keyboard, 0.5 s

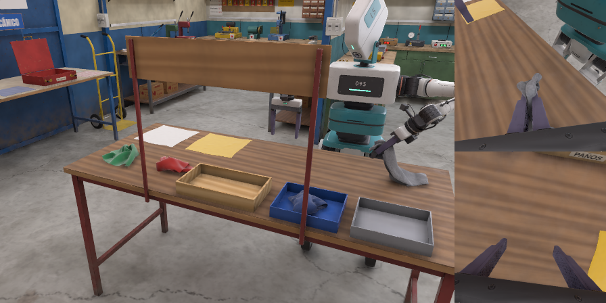R 265 570 1559, 0 100 0, -90 0 43, 102. L 655 593 1412, -40 77 49, 77 0 63, 8. Base. Camera 1523, 0 39 92, 100 0 0

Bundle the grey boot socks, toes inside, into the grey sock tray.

L> a35 f29 w14 k2 q1 l2 x1
